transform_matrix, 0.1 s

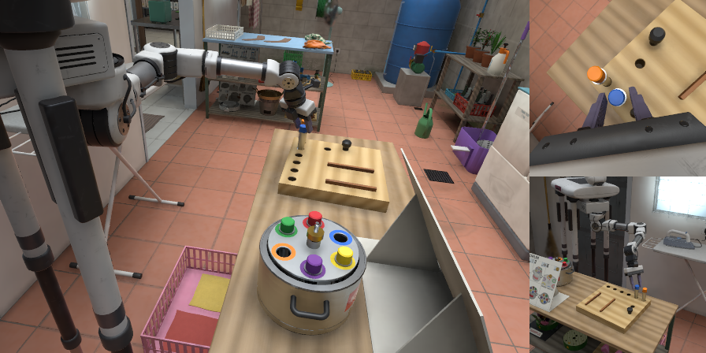R 904 -85 125, 50 -6 -86, -11 -99 0, 40. Base. Camera -50 -595 570, 70 48 -52, 60 -80 7
matrix: 0.856 -0.113 0.504 0.904 -0.097 -0.994 -0.059 -0.085 0.507 0.002 -0.862 0.125; gripper: 0.040
base: 0.000 0.000 0.000

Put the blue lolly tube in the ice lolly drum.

matrix: 0.856 -0.113 0.504 0.905 -0.097 -0.994 -0.059 -0.085 0.508 0.002 -0.861 0.125; gripper: 0.016
